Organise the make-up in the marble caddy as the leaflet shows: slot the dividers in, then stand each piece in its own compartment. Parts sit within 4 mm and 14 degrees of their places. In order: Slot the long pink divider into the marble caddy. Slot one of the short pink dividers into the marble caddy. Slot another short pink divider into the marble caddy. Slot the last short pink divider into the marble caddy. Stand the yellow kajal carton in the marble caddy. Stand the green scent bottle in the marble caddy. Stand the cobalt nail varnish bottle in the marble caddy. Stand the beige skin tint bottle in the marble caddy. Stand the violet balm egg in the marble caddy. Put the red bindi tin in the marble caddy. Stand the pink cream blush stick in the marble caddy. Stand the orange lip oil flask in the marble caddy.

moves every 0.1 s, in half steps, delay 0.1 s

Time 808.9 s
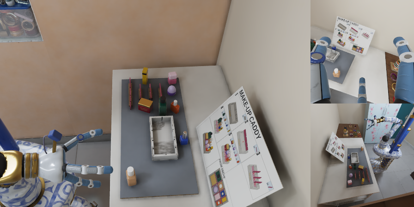C549 R467666338592530524517524404142t500418647i571541647m429541647e329657314

hold
B500502500
B500508500
B500517500
B501525500
B501532500
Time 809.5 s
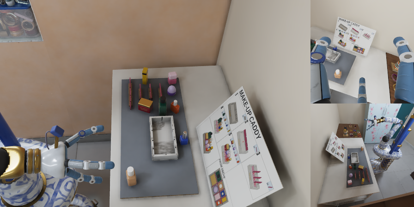C549 R468666342592530524517524404142t500418647i571541647m429541647e330657317

B501539500
B500545500
B501549500
B501552500
B501555500
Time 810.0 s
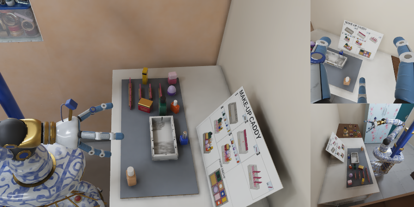C549 R472665364593530524517524404142t500418647i571541647m429541647e334657337

B501556500
B501554500
B501551500
B501548500
B501543500
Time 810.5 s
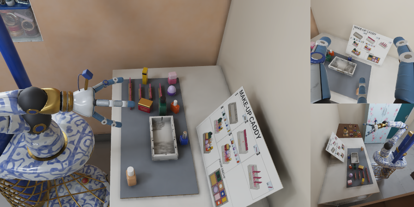C549 R478666391593530524517524404142t500418647i571541647m429541647e339657365

B500537500
B500530500
B500522500
B501513500
hold
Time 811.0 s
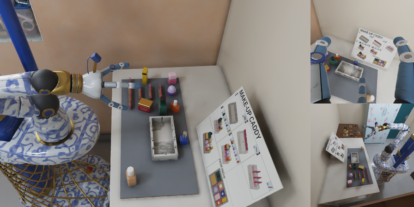C549 R481666407592530524517524404142t500418647i571541647m429541647e343657382

hold
hold
hold
hold
hold
R516512499494498506500t500504500i497498500m503498500
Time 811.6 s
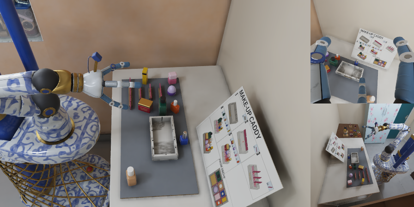C549 R481666407592530524517524404142t500418647i571541647m429541647e343657384

R535524498486496513500t500509500i492495500m508495500
R561534505478494522500t500512500i490494500m510494500
R574538517471492531500t500510500i491495500m509495500
R579542547466490541500t500507500i491495500m509495500
R573544578461486547500t500505500i491495500m509495500e639404567
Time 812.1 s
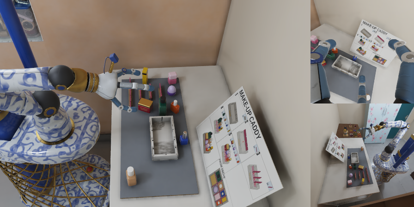C549 R492672408586547522518513403123t500430647i560535647m440535647e358644384

R549544606461482553500t500505500i491495500m509495500e634422577
R521544616462476555500t500506500i491495500m509495500
R500548618463470557500t500507500i491495500m509495500
R490554618466464554500t500508500i491495500m509495500
R482560614471456544500t500508500i490494500m510494500
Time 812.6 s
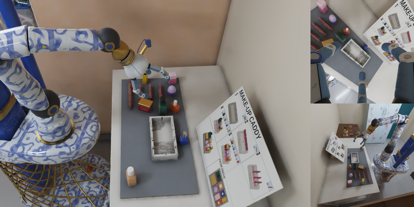C549 R501685433550586512536491407097t500440647i547527647m453527647e391626405

R472564609479450532500t500508500i490494500m510494500
R465568603486446515500t500508500i490494500m510494500
R458570599494444500500t500508500i489494500m511494500
R451574593496442489500t500510500i489494500m511494500
R448578588495442485500t500512499i489494499m511493499
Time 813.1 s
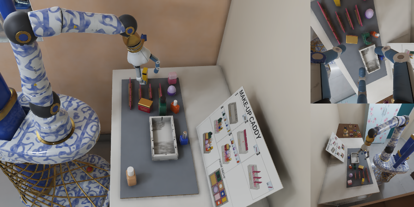C549 R492703461525596509574487434067t500452647i533519647m467519647e404624423

R447586579489440491500t500512499i489493499m511493499
R448594571484442503500t500513500i489494500m511494500
R456602557479446520500t500512500i496497500m504498500
R464606542477450531500t500511500i496498500m504498500
R471600527481460532500e553532606
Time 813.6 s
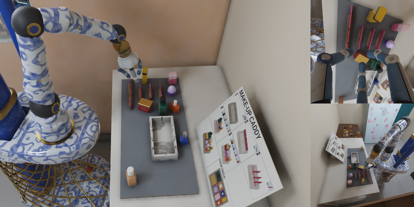C549 R479726480520598509597482481031t500471647i518510647m482510647e408625435

R479586513487470530500t500505498i489494496m511494496
R486564503493480522500t500501500i499499500m501499500
R493546498496488514500t500504501
R495524498500494506500t500502501
Rt500501500i499500500m501500500
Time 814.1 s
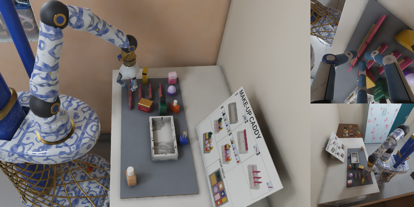C549 R473746484496600499600504507020t500479646i514508646m486508646e420632454

Rt500502500i500501500m499501500
hold
R502502499
R505518502i501500500
R508532504499502498500
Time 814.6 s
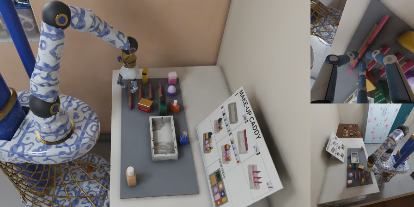C549 R473748484495600500600505508020t500482647i515509646m484509646e421633455

R505534502
R500524500
R497512499
R500504500
R500500500
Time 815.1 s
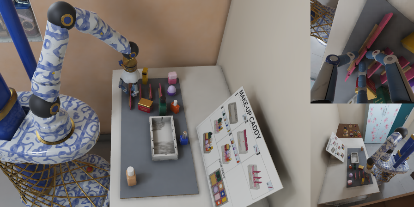C549 R474754484496600499600504507020t500482647i516509646m484509646e424635458

hold
Rt500503500i498499500m502499500
Rt500505500i496498500m504498500
R500500500500502500500t500505500
Rt500505500i496498500m504498500
Rt500505500i496498500m504497500
Rt500505500i496497500m504497500
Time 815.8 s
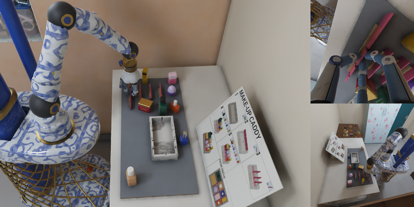C549 R474754484496600500600504506011t500488647i512507646m488507646e424635458

Rt500500499i500499500m504497500
Rm505497499
Rt500500499m506496499
Rm506496499
R500498500t500505498i494496497m506496496
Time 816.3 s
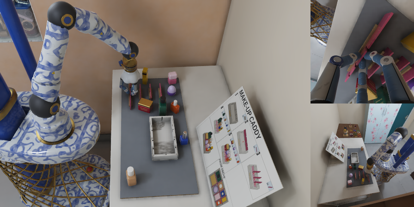C549 R474754484496600500600504506007t500488647i511506647m492505647e424635458

R500496500t500511495i488493493m511493492
R500494500500498500500t500514492i483491489m515490488
R500484500i486492491
R500470500t500513493i486492491
R504446492
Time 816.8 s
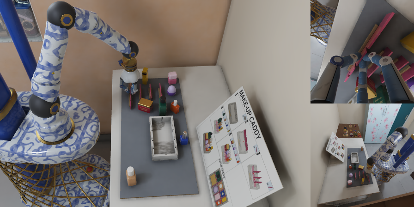C549 R474753484496600500600504507001t500489646i507505645m495504646e423635458

R512430479
R529430448
R549440420
R562460396
R567478388
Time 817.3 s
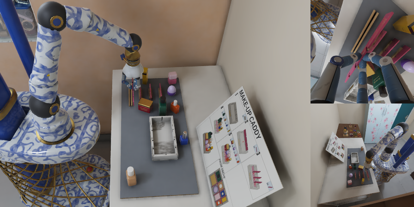C549 R480737475496600500600504507001t500490646i507504645m495504646e420630448

R568488384
R568492384
R570492383e546516493
R569494386
R567500388497500499500
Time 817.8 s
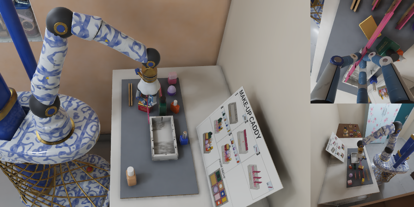C549 R497733445495600501600504507001t500490646i507504645m495504646e429631442

R562510392
R552528410
R537542436
R522542465
R510536486
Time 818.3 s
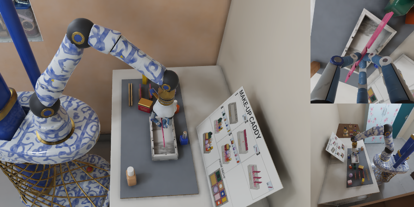C549 R512738421495600500600505507001t500490646i507504645m495504646e445639438

R502520495
hold
hold
hold
hold
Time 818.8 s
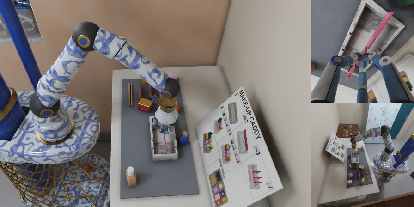C549 R513743419496600500600504507001t500490646i507504645m495504646e448641438

R501504504506502500500
R502508506511502501500
R503510503511502501500
R500510500504500501500
R499508496
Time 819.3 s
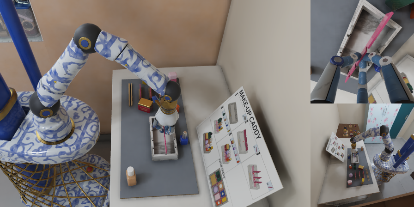C549 R514745420496600506600504506001t500490646i507504645m495504646e449641436

R501508496497500499500
R501506496496500499500
R500504500496500499500
R501502502496502499500
R503502501496502499500
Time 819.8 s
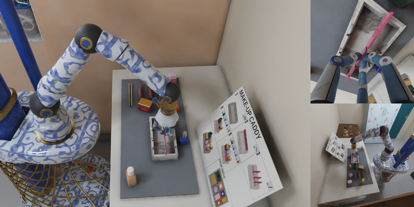C549 R514746419496600503600504506001t500490646i507504645m495504646e449642437

R498502501496498499500
R496502501496496499500
R497502503
R501504504498502501500
R501506504503502501500
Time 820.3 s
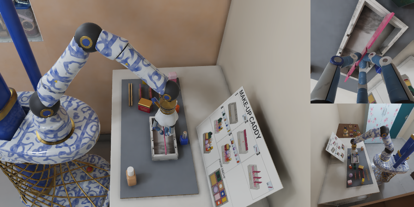C549 R514747419497600500600503507001t500490646i507505645m495504646e449642439

R501506502
R499504503
hold
hold
R499504504497500499500
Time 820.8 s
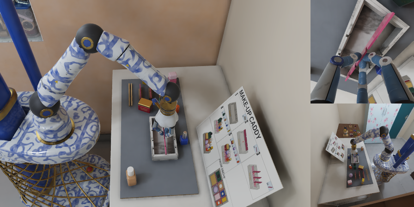C549 R514748419496600501600504506001t500490646i506504645m495504646e450643438

R500508506495500498500
R499516509496500499500
R501520508
R500520506
R500522506
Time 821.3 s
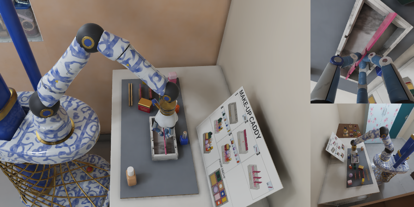C549 R514750420497600498600503506000t500490646i506504644m495504645e450643440

hold
R499516504
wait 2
Rt500506497i494496496m507495495
Rt500499500i499500500m501500500
Ri501500500m499500500
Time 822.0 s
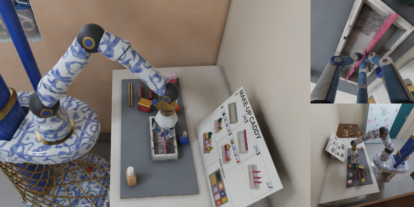C549 R514751420497600498600503506000t500490646i506505644m495505645e451644440

Rt500499500i501500500m499500500
Rt500498499i502501499m499500499
R500498500t500498500m498501500
R500488500t500498500i501500500m498501500
R500474500t500499500
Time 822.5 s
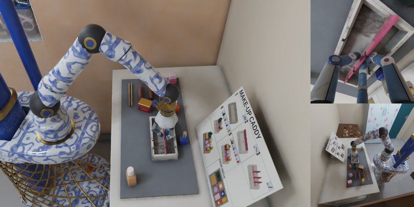C549 R514753420497600498600503506006t500487646i508506644m493506645e451644440

R500464500t500501500
R500464500t500500501i502501501m497501500e485490505
R500476500i503501501
Ri504501502m497501501
Rt500499500m497500501
